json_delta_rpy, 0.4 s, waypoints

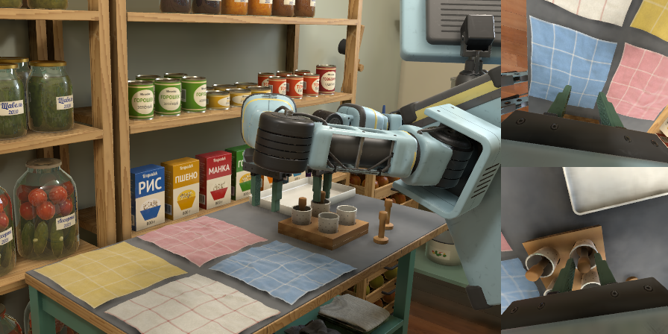R 509 -3 90, 0 1 -100, 2 -100 -1, 37. L 443 323 156, 1 0 -100, 100 1 1, 49. Base. Camera -388 1320 575, 64 -73 -25, -74 -67 3

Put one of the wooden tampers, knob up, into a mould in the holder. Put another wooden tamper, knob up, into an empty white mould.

{"right": {"position": {"x": 0.0, "y": 0.0, "z": 5.5}, "grip": 0.36}, "left": {"position": {"x": 0.3, "y": -0.5, "z": 0.0}, "rotation": {"roll": 0.1, "pitch": 0.1, "yaw": -0.4}}, "base": {"forward": 0.6, "left": 0.0, "turn_left": 0.0}}
